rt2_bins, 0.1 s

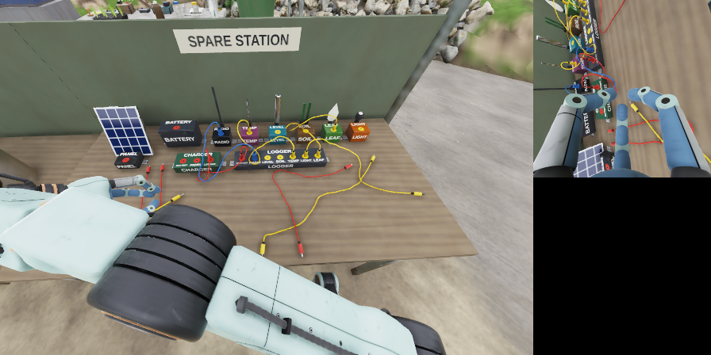R 298 487 185, 43 -57 -70, -42 56 -72, 19, tips 0 -18 146, 15 9 146, -15 9 146. Base. Head -3 54. Camera 56 205 582, 58 -3 -81, -5 -100 0

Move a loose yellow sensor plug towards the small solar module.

0 128 128 128 128 128 128 220 128 128 128 128 128 128 128 128 128 138 139 128 128 128
